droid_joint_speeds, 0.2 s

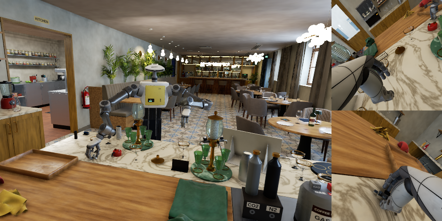R joints 46 56 -68 66 37 -63 98, 715 -570 17, 0 -1 -100, 50 -87 0, 31, tips 14 25 134, 26 73 135, 7 73 135, -11 43 71. L joints 43 59 -47 129 46 -73 47, 590 189 214, -1 0 -100, -90 43 1, 42, tips 14 -22 134, 26 -80 135, 6 -80 135, -11 -44 71. Torso joints 782. Base. Camera 2221 -335 702, -96 21 -21, 21 98 3

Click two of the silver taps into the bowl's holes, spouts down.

[0.00, 0.00, 0.00, 0.00, 0.00, 0.00, 0.00, 0.77, 0.001, 0.008, 0.000, 0.000, -0.015, 0.004, -0.002, -0.002, 0.003, 0.000, 0.000, 0.000, 0.00, 0.00, 0.00, 0.00, 0.00, 0.00, 0.00, 0.59, 0.000, 0.000, 0.000, 0.000, 0.000, 0.000, 0.000, 0.000, 0.000, 0.000, 0.000, 0.000, 0.000, 0.000, 0.000, 0.00]
